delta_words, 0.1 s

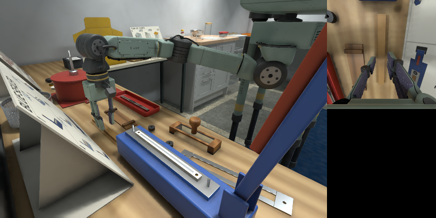R -200 318 531, 1 100 0, -73 0 -68, 31. Base. Camera 1161, 0 46 89, 100 0 0

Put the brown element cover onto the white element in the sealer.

R right 1 down 1 tipaway 0 B500500500
